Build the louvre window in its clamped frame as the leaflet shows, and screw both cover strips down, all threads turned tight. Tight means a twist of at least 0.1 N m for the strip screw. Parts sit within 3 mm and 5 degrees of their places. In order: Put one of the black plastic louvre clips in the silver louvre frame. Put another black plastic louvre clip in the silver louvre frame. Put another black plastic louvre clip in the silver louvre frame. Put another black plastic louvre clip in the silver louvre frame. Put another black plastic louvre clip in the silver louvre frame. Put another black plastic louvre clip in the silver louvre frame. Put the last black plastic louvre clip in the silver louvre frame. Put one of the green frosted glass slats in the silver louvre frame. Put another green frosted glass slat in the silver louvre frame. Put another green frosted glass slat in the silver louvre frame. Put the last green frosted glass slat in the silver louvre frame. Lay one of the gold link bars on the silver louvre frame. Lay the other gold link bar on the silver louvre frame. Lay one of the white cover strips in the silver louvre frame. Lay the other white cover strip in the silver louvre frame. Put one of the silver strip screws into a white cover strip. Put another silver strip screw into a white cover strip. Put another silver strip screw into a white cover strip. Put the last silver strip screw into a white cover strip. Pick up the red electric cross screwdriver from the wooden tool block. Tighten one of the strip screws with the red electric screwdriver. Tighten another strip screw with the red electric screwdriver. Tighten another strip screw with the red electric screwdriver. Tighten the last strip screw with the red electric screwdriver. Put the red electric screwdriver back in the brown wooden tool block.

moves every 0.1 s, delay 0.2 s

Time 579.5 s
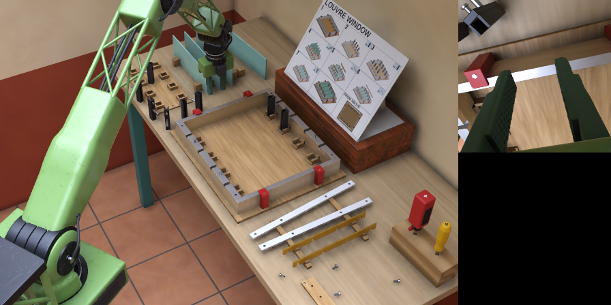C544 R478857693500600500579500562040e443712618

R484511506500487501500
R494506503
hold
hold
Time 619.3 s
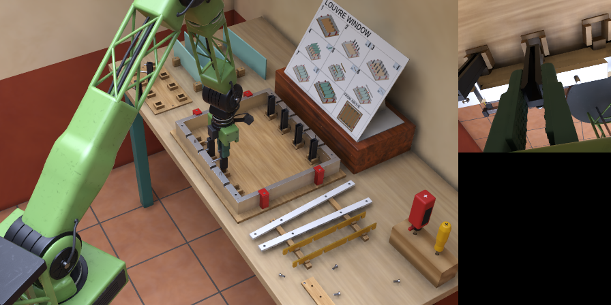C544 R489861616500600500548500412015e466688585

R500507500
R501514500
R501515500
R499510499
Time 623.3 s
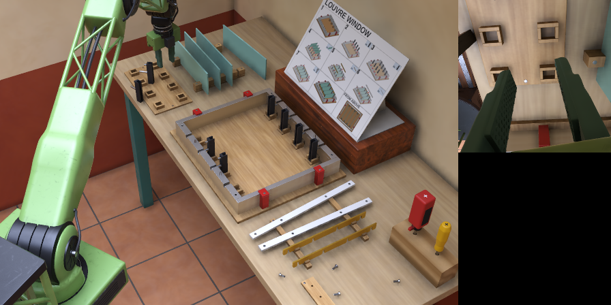C544 R438854726500600500577501563040e418725633

B491486516
B483473530
B479464539
B478465538
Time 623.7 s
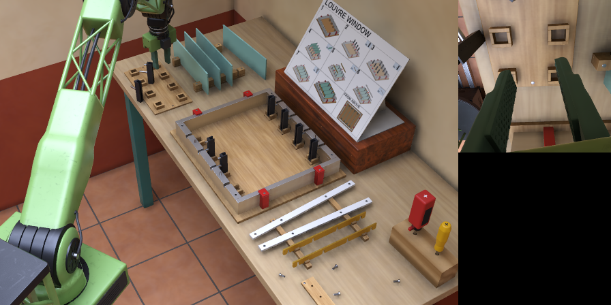C544 R429854722499600499574501567040e414725628

B481474529
B490487515
hold
R501502502500500500500
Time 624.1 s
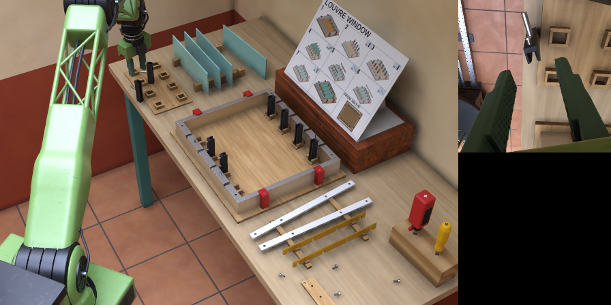C544 R413853713500600500568500573040e406725618

hold
hold
hold
hold
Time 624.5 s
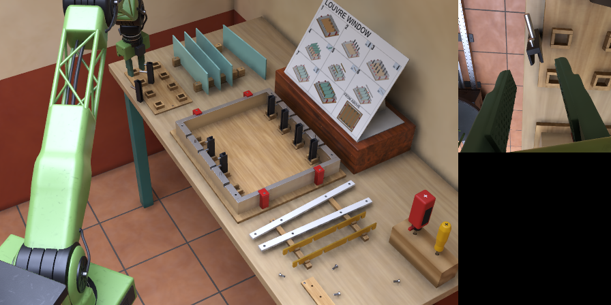C544 R413853714500600500568500573040e406725619

hold
R500513500
R500523500
R500519501
hold
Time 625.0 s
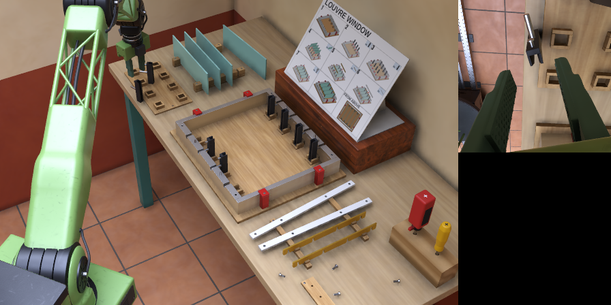C544 R413857714500600500568500573040e406728620

hold
hold
R500512500500500500494
R500523501500499500500
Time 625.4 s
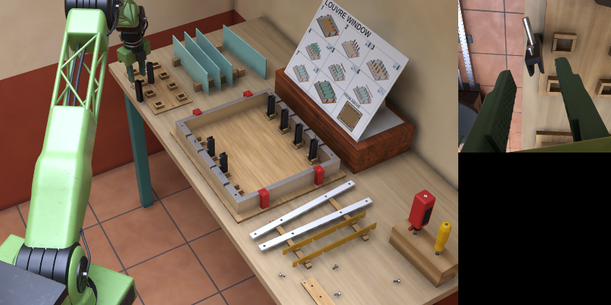C544 R413860714500600500568500573040e406729621

R500528501
R500523500500500500466
R500512500
hold
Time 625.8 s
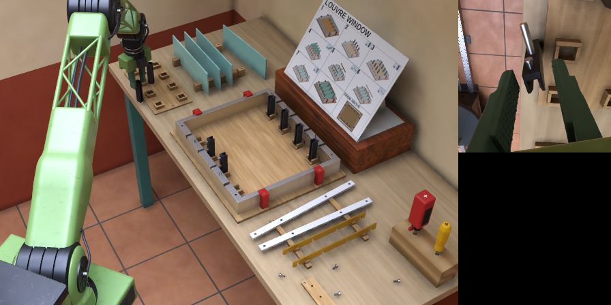C544 R413869714500600500568500574032e406736624

R500500500
R500499500
R500489500
R500481500
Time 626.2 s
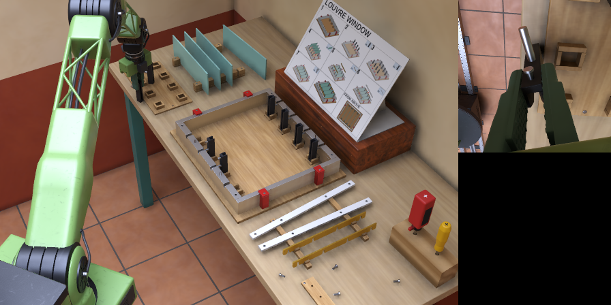C544 R413871714500600500568500573015e406736624

R500485500
R500496500
hold
hold
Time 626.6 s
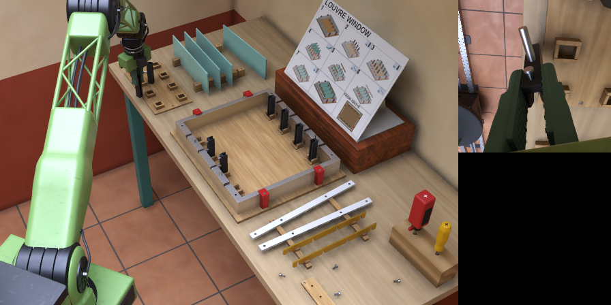C544 R413866714500600500568500573015e406733622

hold
hold
R500483500
R502467498500498500500
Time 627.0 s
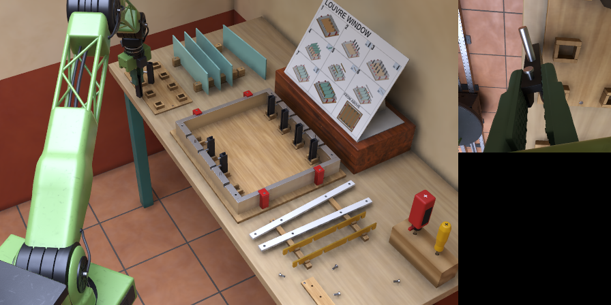C544 R413866714500600500568500573015e406733622

R514462484500491500500
R528472469500482500500
R540483458500476500500
R544494452500472500500
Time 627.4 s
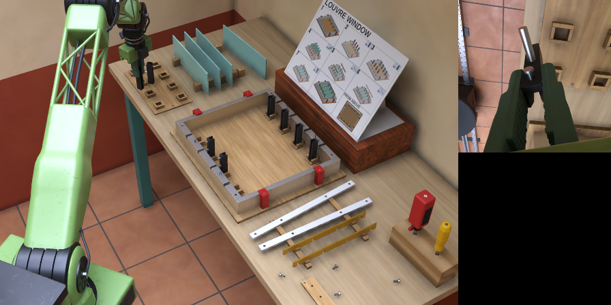C544 R419852707500600500557500582015e410719615

R546500450499470500500
R547500449499470500500
R546499449499471500500
R546500449499471500500
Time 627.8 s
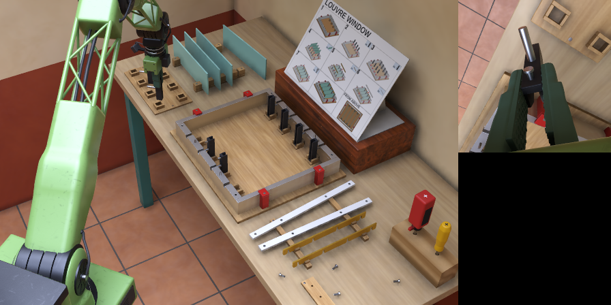C544 R439851686500600501516500599015e423706605

R547500449500470499500
R546501450500471499500
R539507457499475500500
R530516467499480500500
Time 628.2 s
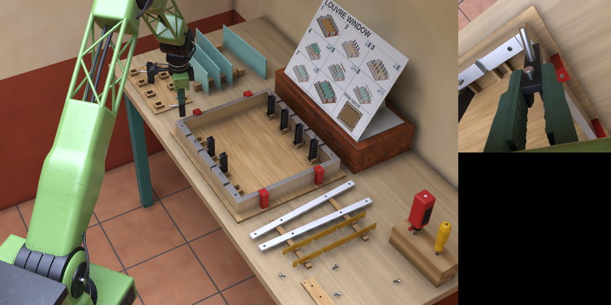C544 R459851663500600501472499596015e437697595

R518523481499488500500
R508523491500494500500
R503515497
R501505499
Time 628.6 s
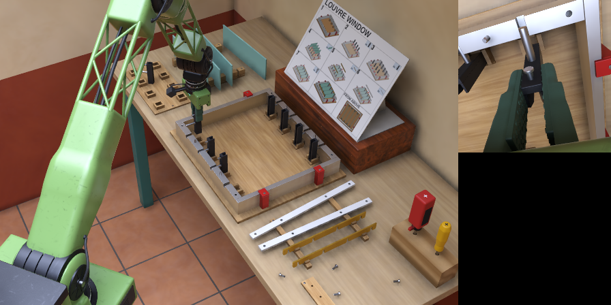C544 R468860653499600500452500588015e445700594

hold
hold
hold
hold
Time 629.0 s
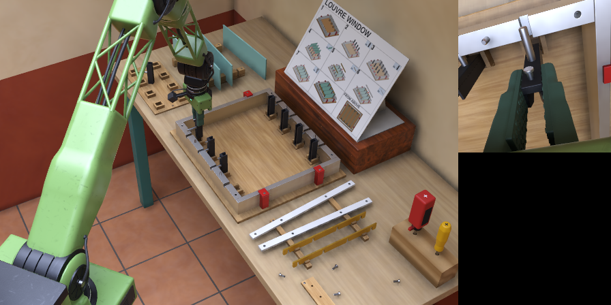C544 R468861653500600500452500588015e446700595

R500507500
R500513500500501499500
R500514500
R499511500
R500509500
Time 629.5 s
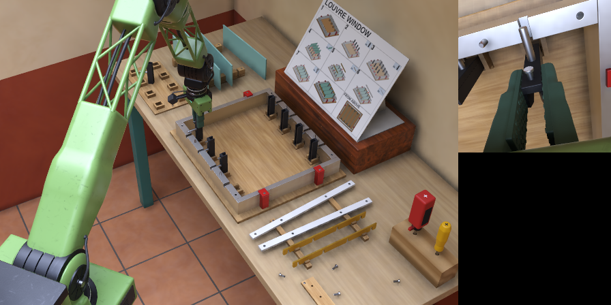C544 R468865653500600500453500588015e446703597

R500508500
hold
R500502500
R500501500
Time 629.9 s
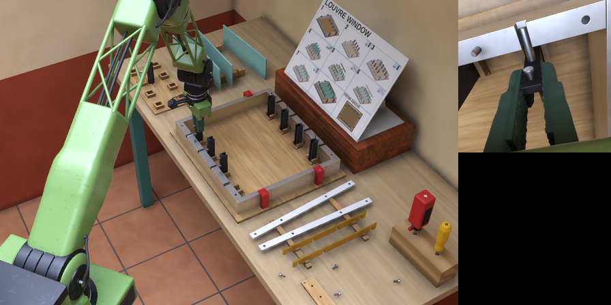C544 R468868653501600500453500588015e447705598

hold
R500501500500500500515
hold
hold
hold
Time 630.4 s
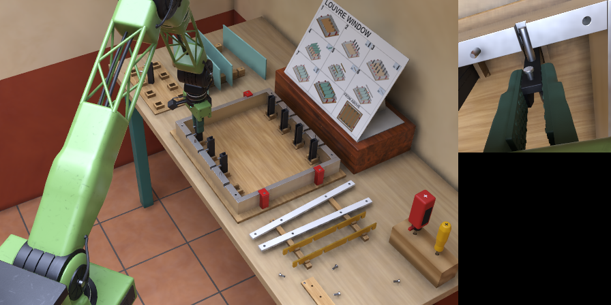C544 R468869653501600500453500588020e447706598

R500497500
R500484500
R499471502500500500510
R492465514500504500500
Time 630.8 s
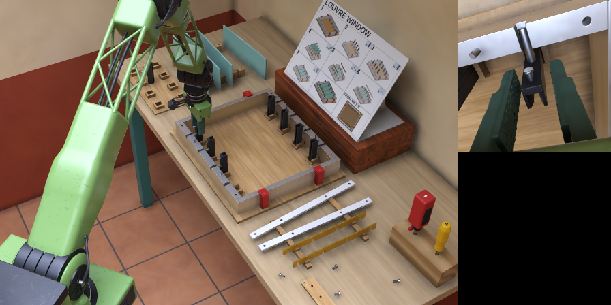C544 R468868653500600500453500588030e446704597

R484470529500508500500
R476482544500511500500
R470494553500514500500
R468501558500515500500
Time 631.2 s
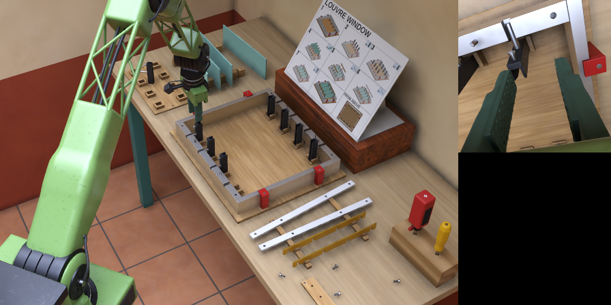C544 R464854662501600500460500592040e439699597

R468501557500515500500
R469500557500515501500
R469501557501515501500
R469501557501515500500
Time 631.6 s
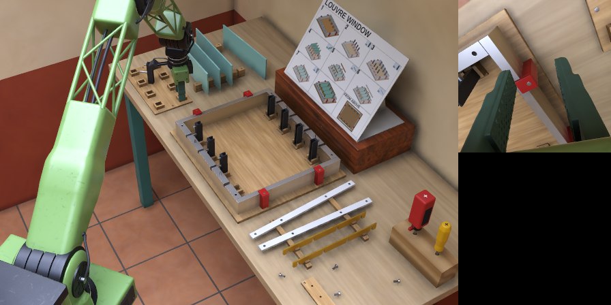C544 R450853686500600499482501598040e428711608

R468500557501515500500
R468501558501515500500
R469501557500514500500
R470501553500514500500
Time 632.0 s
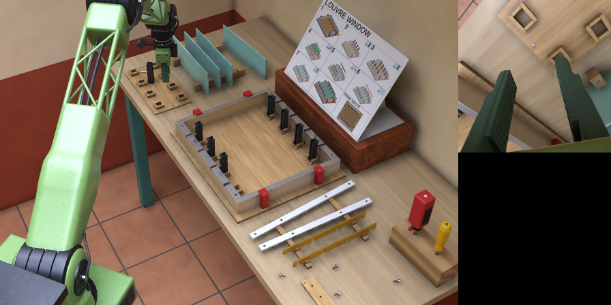C544 R436853712500600499505501600040e419728619

R473503549501513500500
R480508536501509500500
R488516522501506500500
R496514510
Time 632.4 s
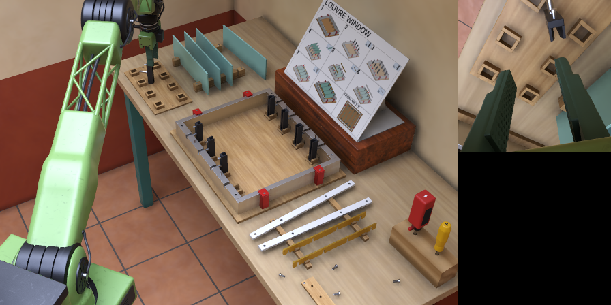C544 R424854734500600499525501597040e411751628

hold
R500500501
hold
R500502500500500500494
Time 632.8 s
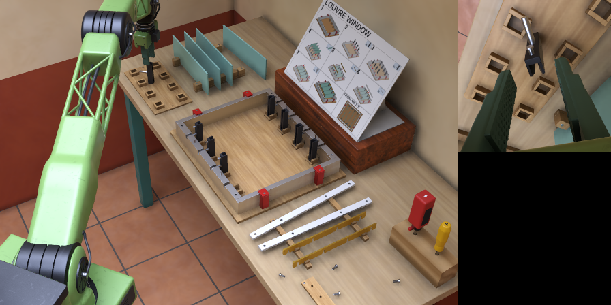C544 R422858738500600500528500596040e411756630

R499509500500498500500
R499520501500496500500
R499527501500497500500
R500524500501499500466
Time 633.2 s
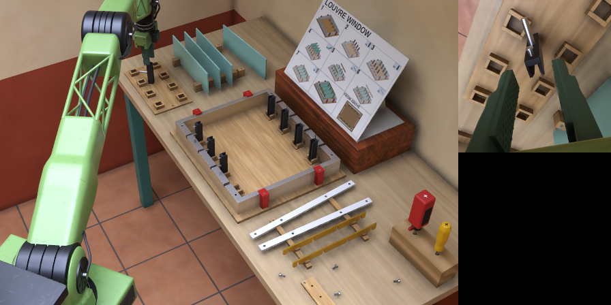C544 R422861738500600500526500596034e411759631

R500515500
R500506500500500500500
hold
hold
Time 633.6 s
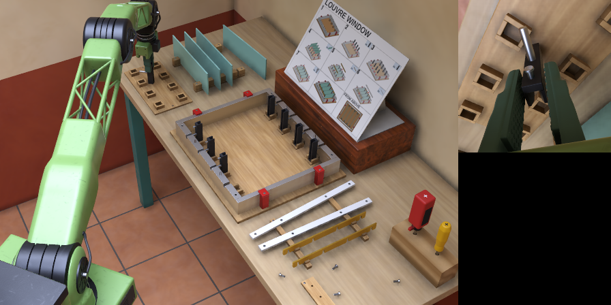C544 R421869738500600500525500597016e411763632

R500492500
R500482500
R500482500
hold
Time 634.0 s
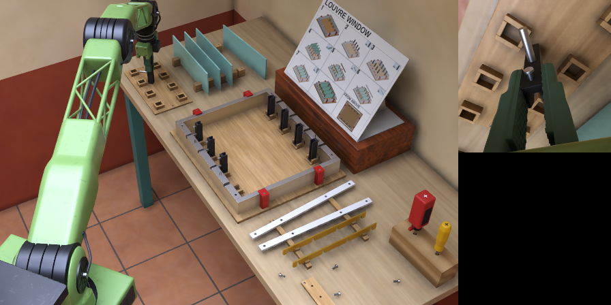C544 R421867738500600500525500597015e411760631

hold
hold
hold
hold
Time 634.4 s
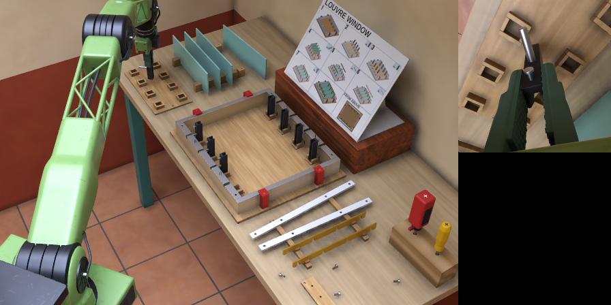C544 R421864738500600500525500597015e411759631

R500484500
R501467499
R505453492500499500500
R510454483499497500500
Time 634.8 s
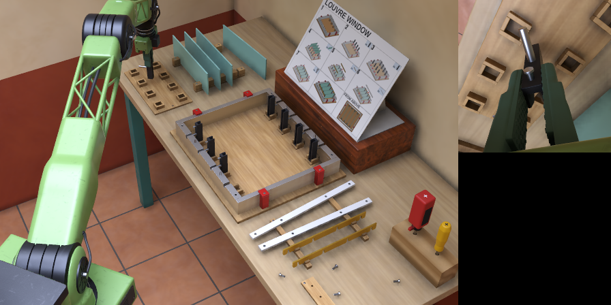C544 R421859738500600500525500597015e411755630

R517467469499495500500
R523486458500494500500
R529497450500493500500
R531498445499492500500
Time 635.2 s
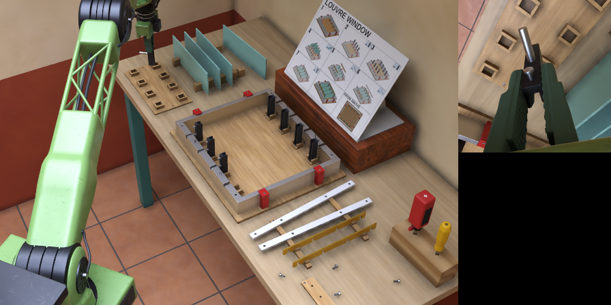C544 R427843728500600500519500598015e415732621

R532498442499491500500
R532499442499491500500
R532499442499491500500
R532500442499491500500
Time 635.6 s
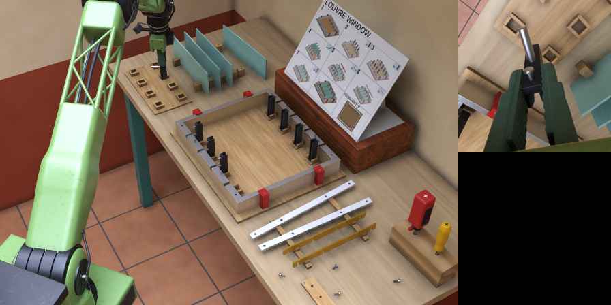C544 R440843704500600501507499600015e423712609

R533500442499491500500
R533500443499491500500
R532499443499491500500
R532499442500492500500
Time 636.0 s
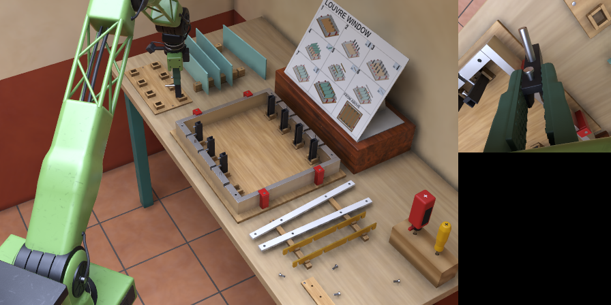C544 R453843681500600500495500600015e431701600

R532500442500492500500
R533500442499491500500
R533500443499491500500
R532500443499491500500
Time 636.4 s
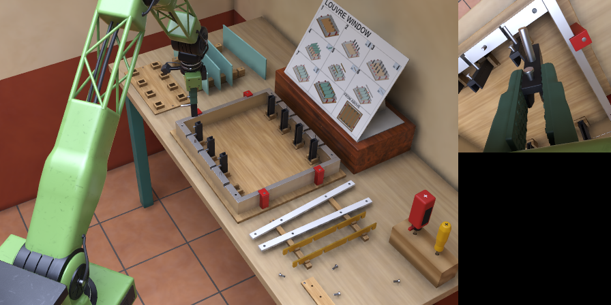C544 R468843653500600501480499598015e444687585

R532499443499491500500
R532500442499491500500
R532500442500492500500
R532500442500492500500
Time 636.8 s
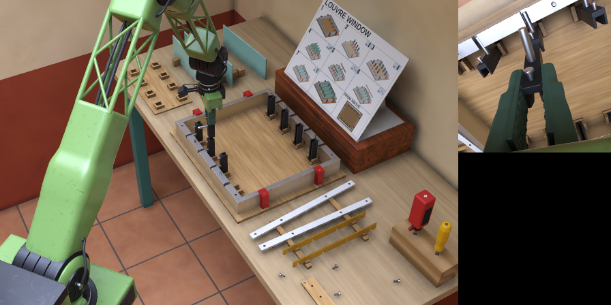C544 R482843627500600500466500594015e455680572

R529505449499492500500
R524514458499493500500
R516524472499496499500
R509530484500498499500
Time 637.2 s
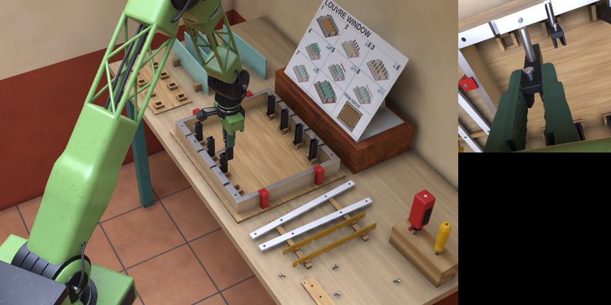C544 R494844606500600501456499590015e464677563

R504530494
R501529498
R499520500
hold
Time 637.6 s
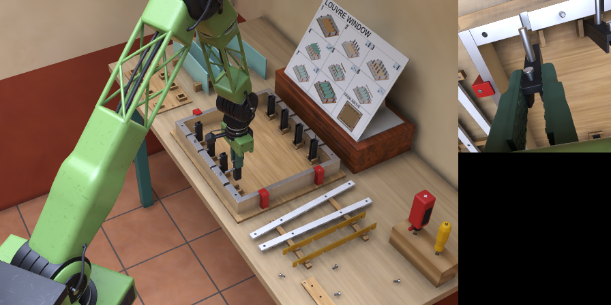C544 R499857597500600500453500588015e474687566

R500501500
hold
hold
hold
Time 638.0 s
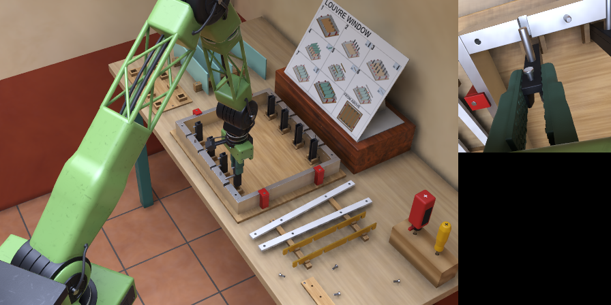C544 R499861597500600500453500588015e475688567

R500506500
R500513500
R500514499
R499510499
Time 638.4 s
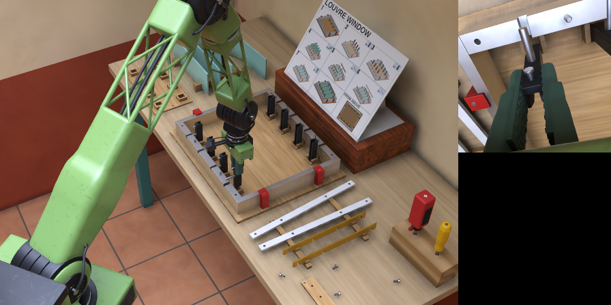C544 R499863597500600500453500588015e476691569

R499509499
R500509500
R500505500
R500501500
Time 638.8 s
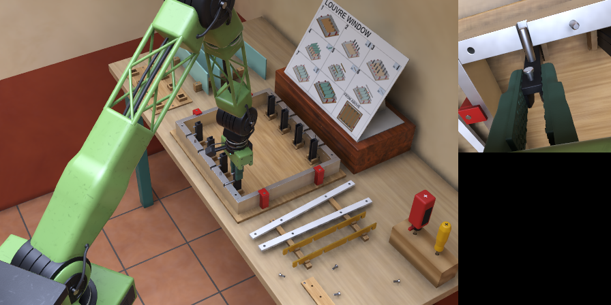C544 R499868597500600500453500588015e478694571

hold
hold
R500501500500500500515
hold
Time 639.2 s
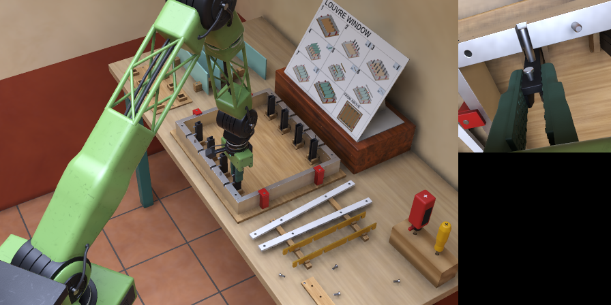C544 R499868597500600500453500588015e478694571

hold
hold
R500491500
R500477500
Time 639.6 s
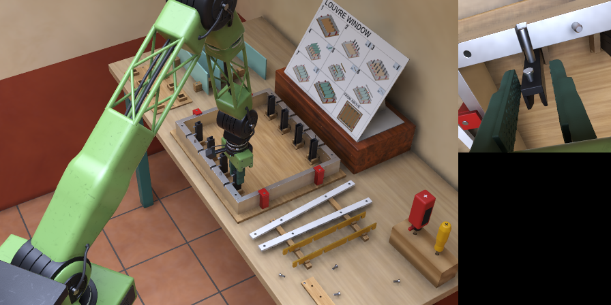C544 R499869597500600500453500588030e478694571

R494467507500502500510
R485466519500506500500
R474476533500511500500
R465489543500515500500
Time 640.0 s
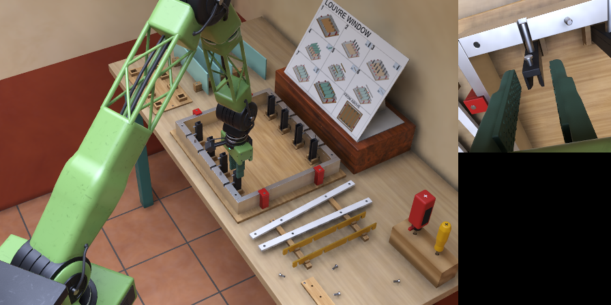C544 R497858599500600500455500589038e471685567

R461498549500517501500
R459500550500518501500
R459500549500518500500
R459501550500517500500
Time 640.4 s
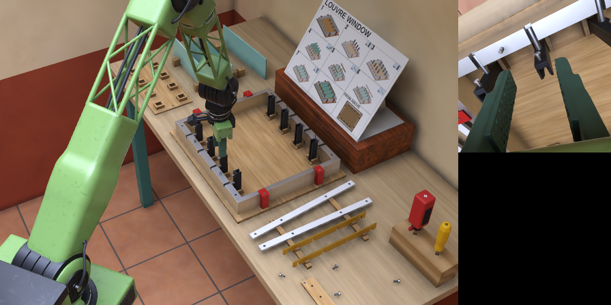C544 R482853618500600500477500597040e456686577

R459500551501518500500
R459500550501518500500
R459500550500517500500
R460501550500517500500
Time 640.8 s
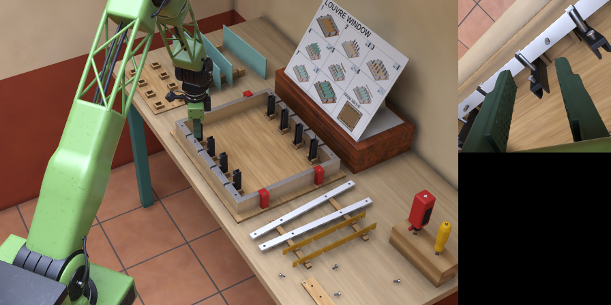C544 R464853640500600500504500600040e441690589

R460500550501518500500
R459500550501518501500
R459500550501518501500
R459500550500517500500
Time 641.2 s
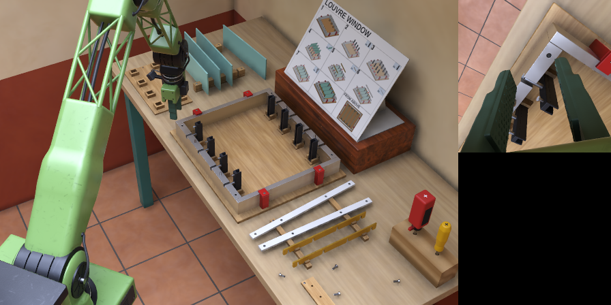C544 R446854663500600500531500595040e427697598

R460501549500517500500
R461501548501517500500
R467500541501514500500
R475500530501511500500
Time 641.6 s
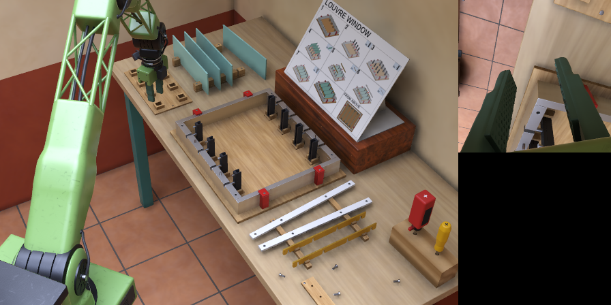C544 R428854685500600499555501584040e415707608

R486500518501507500500
R495500507
R499500502
hold
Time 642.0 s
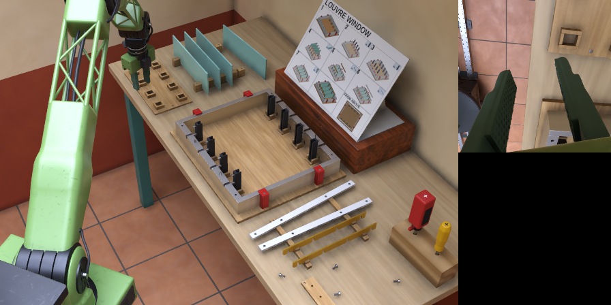C544 R419853696500600500566500575040e410712611

hold
B502502499
B506508495
B512516489
B519524483
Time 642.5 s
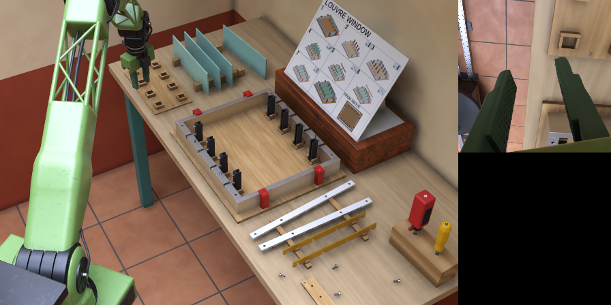C544 R419853696500600500566500575040e410712612

B524532477
B528539473
B532545470
B534550467
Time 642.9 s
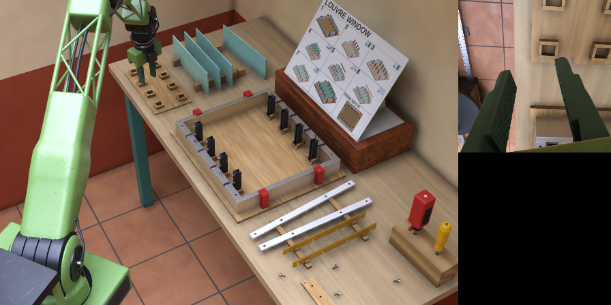C544 R426853707500600500570500571040e412712625

B534554464
B534556463
B533558463
B530558464
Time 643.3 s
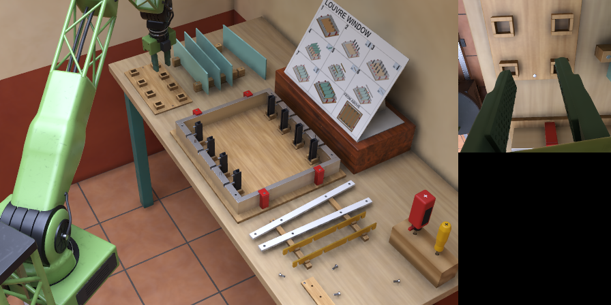C544 R438853725500600500577500563040e416712645

B527555466
B524551469
B520546472
B515539476
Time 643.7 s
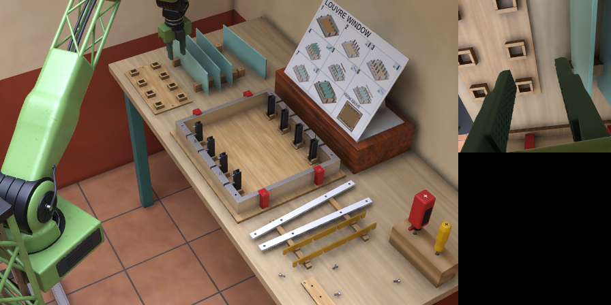C544 R450854741500600500584500555040e419712663

B511531481
B508522487
B505513493
hold
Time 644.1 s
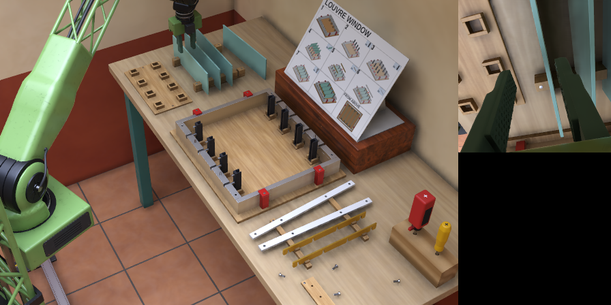C544 R457853749500600500587500549040e420712673

hold
hold
hold
hold
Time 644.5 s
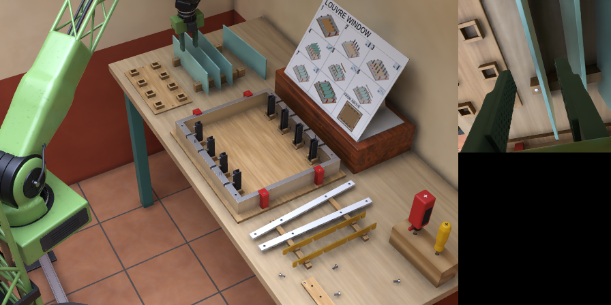C544 R458853750500600500588500548040e420712673

hold
R500506500
R501512501
R501509501
hold
